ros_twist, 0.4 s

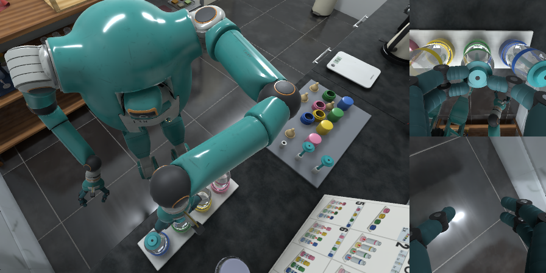R 148 -386 465, 35 -37 -86, -15 -93 34, 61, tips 0 -39 145, 12 39 146, -12 39 146. L 473 -35 939, 0 -2 -100, 30 -95 2, 21, tips 0 20 129, 12 -18 131, -12 -18 131. Base. Camera 598 -35 1536, -46 23 -86, 41 91 3

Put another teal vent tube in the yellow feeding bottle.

right_twist: {linear: {x: 0.000, y: 0.000, z: 0.000}, angular: {x: 0.00, y: 0.00, z: 0.00}}
right_gripper: {position: 0.061}
right_thumb: {thumb_x: 0.000, thumb_y: 0.000, thumb_z: 0.000}
right_index: {index_x: 0.000, index_y: 0.000, index_z: 0.000}
right_middle: {middle_x: 0.000, middle_y: 0.000, middle_z: 0.000}
left_twist: {linear: {x: -0.006, y: 0.074, z: 0.078}, angular: {x: 0.00, y: 0.00, z: 0.00}}
left_gripper: {position: 0.029}
left_thumb: {thumb_x: 0.000, thumb_y: 0.005, thumb_z: 0.000}
left_index: {index_x: 0.000, index_y: -0.005, index_z: 0.000}
left_middle: {middle_x: 0.000, middle_y: -0.005, middle_z: 0.000}
cmd_vel: {linear: {x: 0.000, y: 0.000}, angular: {z: 0.000}}
